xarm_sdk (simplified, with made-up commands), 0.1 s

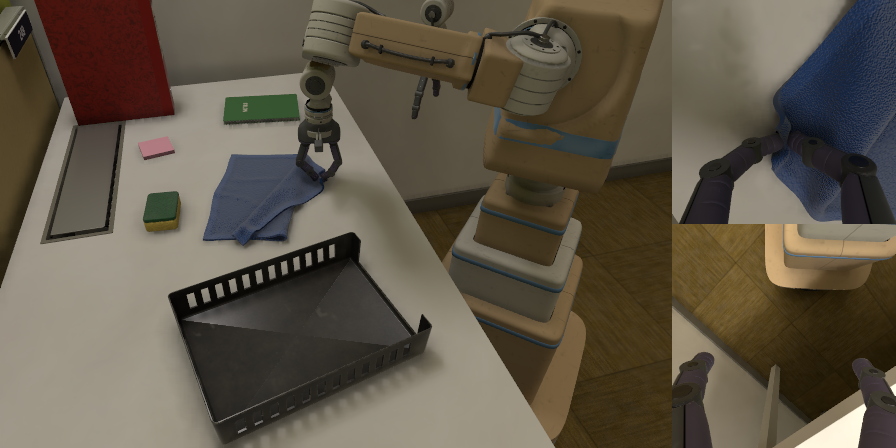R 335 -154 73, 0 0 -100, 0 100 0, 126, tips 0 -74 146, 0 74 147. L 441 209 15, 0 0 -100, 83 55 0, 2, tips 0 11 143, 0 -8 143. Camera -76 1031 672, 39 -67 -64, -86 -50 0
right.set_servo_cartesian([335.4, -154.5, 72.8, -179.9, -0.1, -179.9])
right.set_gripper_position(850)
right.move_thumb(0.0, -74.4, 146.1)
right.move_index(0.0, 73.7, 146.7)
left.set_servo_cartesian([441.4, 209.4, 15.4, -179.9, -0.1, 123.5])
left.set_gripper_position(15)
left.move_thumb(0.0, 11.0, 143.4)
left.move_index(0.0, -7.8, 142.6)

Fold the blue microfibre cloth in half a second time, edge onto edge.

right.move_index(0.0, 73.6, 146.8)
left.set_servo_cartesian([441.1, 209.6, 13.9, -179.8, -0.1, 124.0])
left.set_gripper_position(0)
left.move_thumb(0.0, -3.5, 137.0)
left.move_index(0.0, 11.2, 133.1)
